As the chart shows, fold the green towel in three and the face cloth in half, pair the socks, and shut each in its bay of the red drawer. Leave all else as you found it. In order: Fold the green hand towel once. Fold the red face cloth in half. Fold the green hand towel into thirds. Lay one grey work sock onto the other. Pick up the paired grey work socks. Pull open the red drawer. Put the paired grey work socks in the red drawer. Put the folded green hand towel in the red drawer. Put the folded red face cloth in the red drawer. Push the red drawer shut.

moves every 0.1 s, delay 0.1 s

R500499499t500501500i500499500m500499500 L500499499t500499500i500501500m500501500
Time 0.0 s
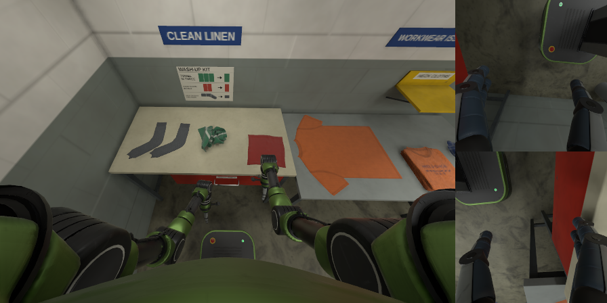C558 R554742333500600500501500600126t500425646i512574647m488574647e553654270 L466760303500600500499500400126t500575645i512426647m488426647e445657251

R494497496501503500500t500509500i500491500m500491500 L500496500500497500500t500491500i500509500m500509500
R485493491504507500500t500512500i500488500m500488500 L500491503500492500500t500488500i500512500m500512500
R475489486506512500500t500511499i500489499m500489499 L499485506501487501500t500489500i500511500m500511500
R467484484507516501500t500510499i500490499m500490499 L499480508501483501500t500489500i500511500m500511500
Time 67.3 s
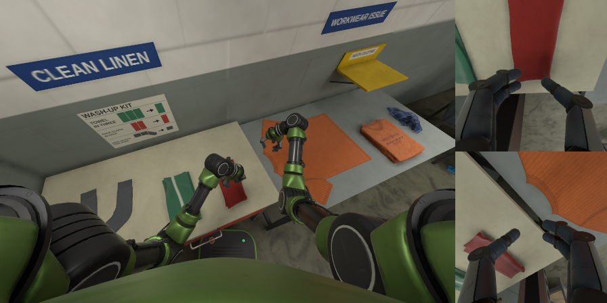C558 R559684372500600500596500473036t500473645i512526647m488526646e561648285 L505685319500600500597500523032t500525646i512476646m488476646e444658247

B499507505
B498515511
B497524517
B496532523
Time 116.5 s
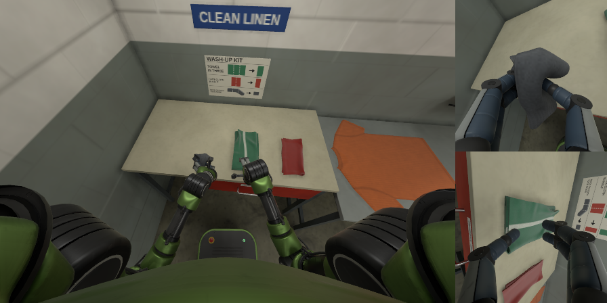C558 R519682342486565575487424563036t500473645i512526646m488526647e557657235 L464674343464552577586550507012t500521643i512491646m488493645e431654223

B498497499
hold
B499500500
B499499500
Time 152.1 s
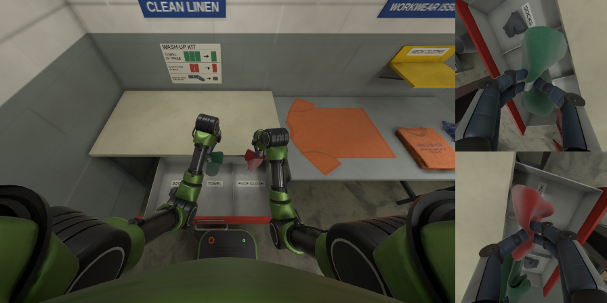C558 R537669354502600503534502406000t500489644i512506646m488507644e551656261 L474669355478596481544527585008t500512643i512487646m488487645e454651277

hold
hold
hold
hold
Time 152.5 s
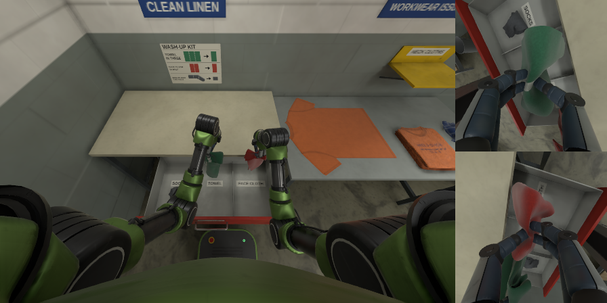C558 R537669354502600503534502406000t500489644i512506646m488507644e551656261 L474669355478596481544527585008t500512643i512487646m488487645e454651277

hold
hold
hold
hold
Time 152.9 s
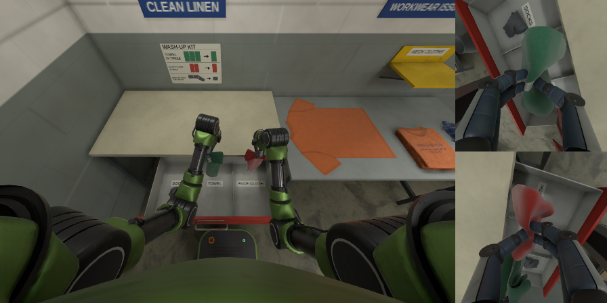C558 R537669354502600503534502406000t500489644i512506646m488507644e551656261 L474669355478596481544527585008t500512643i512487646m488487645e454651277

R499512501500500501500 L500511502504500496500
R499525504500501501500 L499523505508500493500
R499535506500502501500 L498534507511499489500
R499538507501502502500 L499537507513498487500
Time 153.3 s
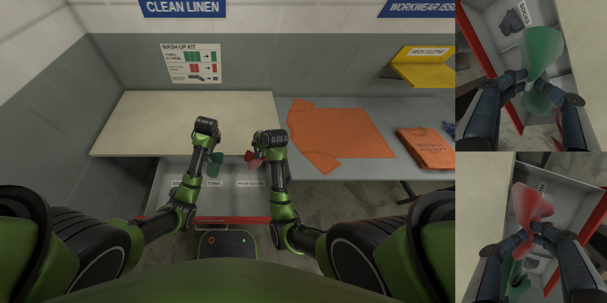C558 R537673355501600503534502406000t500489644i512506646m488507644e551656259 L474673356482597485545522587008t500512643i512487646m488487645e452652274

R500536506501502502500 L498536507513497485500
R500534506500502502500 L498533506513495483500
R500534507500502502500 L498533507513494483500
R500537507500503502500 L499536507512493483500
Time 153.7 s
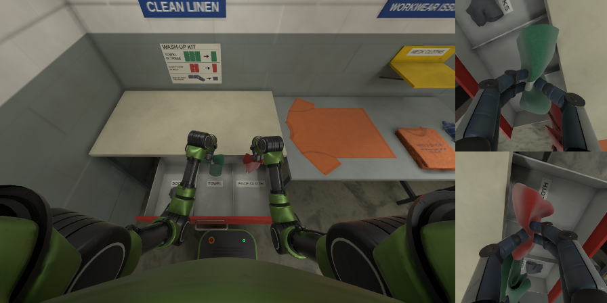C558 R537686358499600503532503405000t500489644i512506646m488507644e552657257 L474686359499600500544501590007t500512643i512488646m488487645e447656263

R500543505500503503500 L499542506509492485500
R500547502500503503500 L499546504506492487500
R500547496500503503500 L499547497503493490500
R500544489500503503500 L499545490501494493500
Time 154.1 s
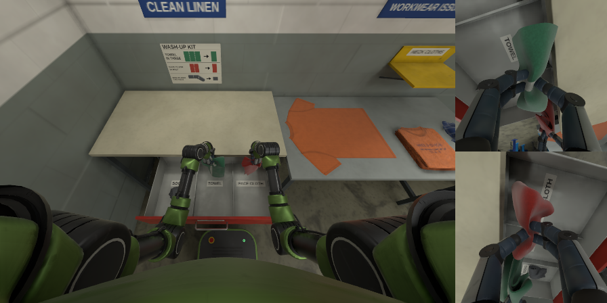C558 R537702360496600502528503404000t500489644i512506646m488507644e552657256 L475701362518598511534483593007t500512643i512489645m488487645e444657254

R500541480500503502500 L500542481499496496500
R500538473 L500539474498497498500
R500536465 L500536466497498499500
R499534459500501501500 L500534459497499500500
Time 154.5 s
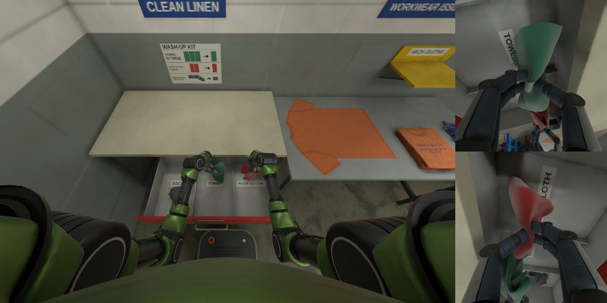C558 R537717354493600502525503403000t500489644i512506646m488507644e552657250 L475717357523597512527482595007t500512643i512489645m488487645e443658248

R500533454 L500532455497499500500
R500532452500501500500 L499532452497499500500t500482491
R500532451 L499532452497500500500
R499532452 L499532451497500500500
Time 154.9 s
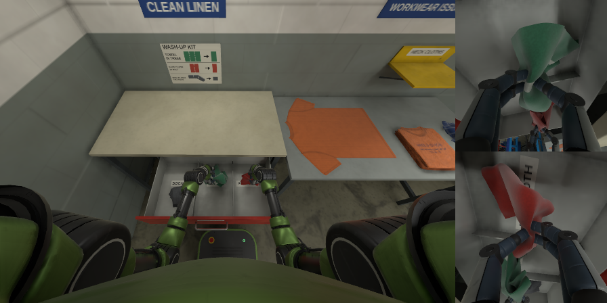C558 R537731337493600501524503403000t500489644i512506646m488507644e554657233 L474730340523597508526486596007t500512643i512489645m488487645e441657235

R500532452499500500500 L500532452497500500500
R500532452 L500532452
R500531455 L500531455498500500500
R500530458 L499530458498500500500
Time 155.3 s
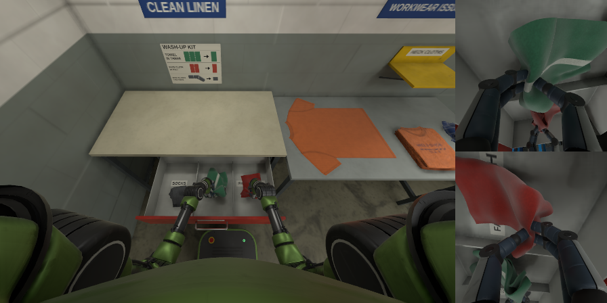C558 R537743320493600501524502403000t500489644i512506646m488507644e556655222 L474742322523597504526489596007t500512643i512489645m488487645e437655225

R500529467 L499529468498500500500
R500528476 L500528477498500501500
R499524487 L500525487
R500520494499500499500 L500520494499499501500
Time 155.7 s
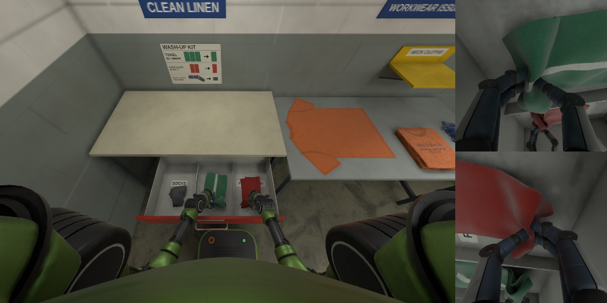C558 R536753310493600501524502403000t500489644i512506646m488507644e557654219 L474752312523597502526492596007t500511643i512489645m488487645e436655223

R500512498 L500512498
L500505499
hold
hold
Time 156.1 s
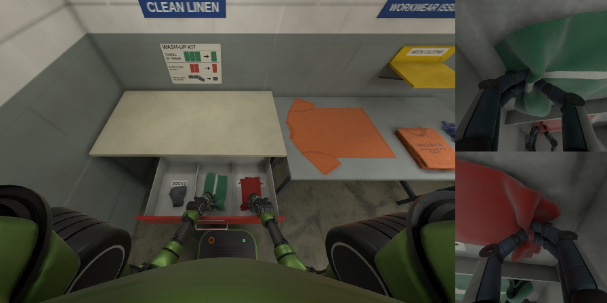C558 R536758308494600500524501403000t500489644i512506646m488507644e557655220 L474757311522598502525493596006t500511643i512489645m488487645e436655225

hold
R500500500t500518491i500486493m500489495 Lt500485493i500512495m500511496
Rt500505496i500499497m500501499 Lt500499499i500499499m500499499
Rt500488501i500516501m500516502 Lt500517502i500483501m500485501
Rt500481502i500520501m500521502 Lt500524502i500478501m500479501
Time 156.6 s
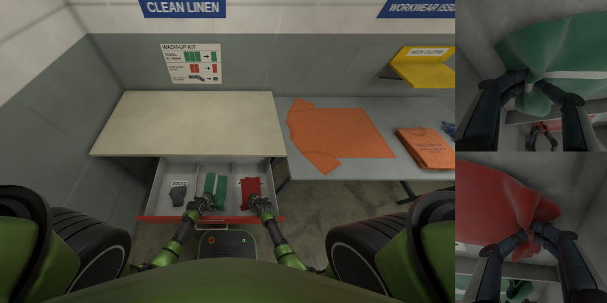C558 R536758308494600500524501403001t500489644i512507646m488508644e557655220 L474757311522598502525493596008t500512643i512487645m488486645e436655225

Rt500479502i500522501m500520502 Lt500524502i500478501m500481501
Rt500489501i500512500m500510501 Lt500517500i500483500m500490500
Rt500497500i500505500 Lt500505500i500488500
Lt500499500i500492500
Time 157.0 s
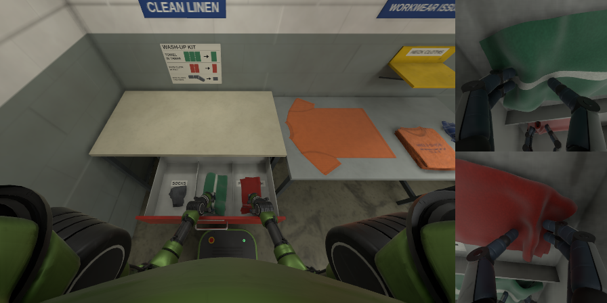C558 R536758308494600500524501403042t500469646i512528647m488528647e557655220 L474757311522598502525493596055t500538645i512465646m488466646e436655225

Lt500496500i500502500m500503500
Lt500490498i500511499m500508499
Lt500484497i500517498m500513498
Lt500486497i500515498m500512498
